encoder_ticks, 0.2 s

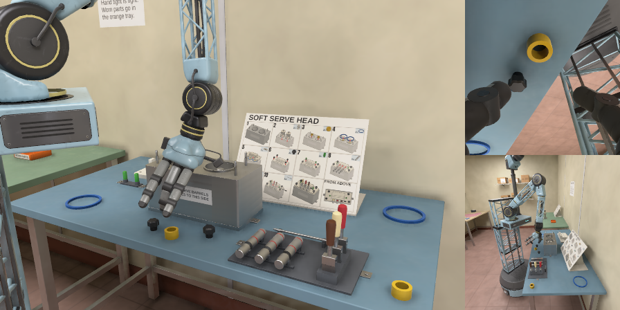R joints -25 46 -13 140 54 23 81, 344 102 110, -34 8 -94, -52 -85 12, 66, tips 0 -46 175, 30 125 157, 0 43 178, -30 125 157. Torso joints 608. Base. Camera 147 -847 486, 36 90 -26, 93 -38 -3
1767,2570,1896,3641,2667,2312,2970,66,0,-46,175,30,125,157,0,43,178,-30,125,157,608,0,0,2048

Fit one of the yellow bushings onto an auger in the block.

1809,2604,1925,3632,2715,2293,2937,66,0,-46,176,30,125,157,0,44,178,-30,124,157,607,0,0,2048
